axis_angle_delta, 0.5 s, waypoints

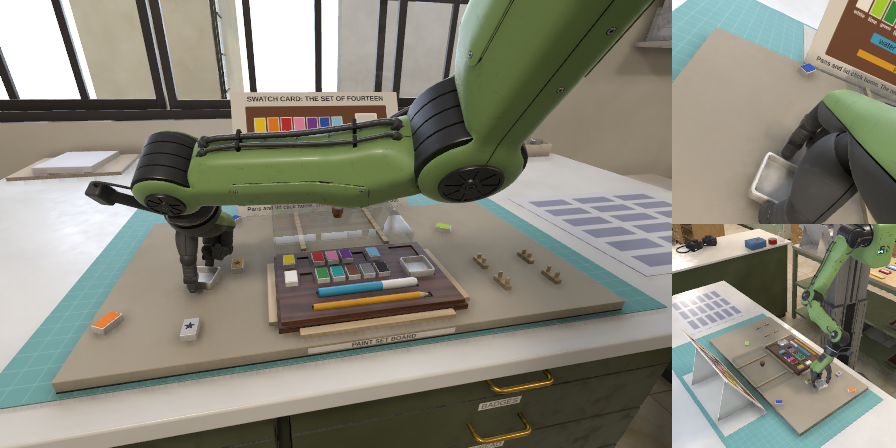R 414 -499 38, 15 1 -99, -1 -100 -2, 31, tips 15 16 124, 15 79 125, 6 43 74, -10 40 66. Camera 202 -69 337, 1 -90 -44, -100 -1 1

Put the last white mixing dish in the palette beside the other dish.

position: 0.0 0.0 0.0; rotation: 0.68 -0.73 0.00 0.1; gripper: 1.0; thumb: 0.1 1.5 -0.2; index: 0.1 -1.6 -0.2; middle: 0.0 0.0 -0.3; ring: 0.0 0.0 -0.3
